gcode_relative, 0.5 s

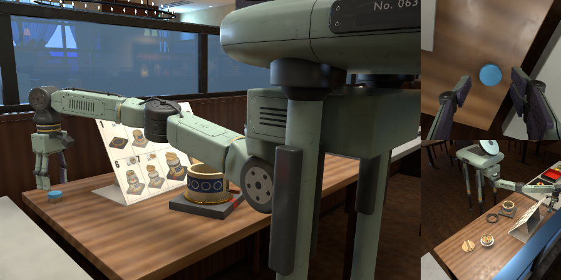R 892 181 65, -1 1 -100, -35 94 1, 58. Base. Camera -129 528 396, 70 -68 -21, -70 -72 0

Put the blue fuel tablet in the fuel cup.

G91 G1 X0.5 Y0.9 Z-5.9
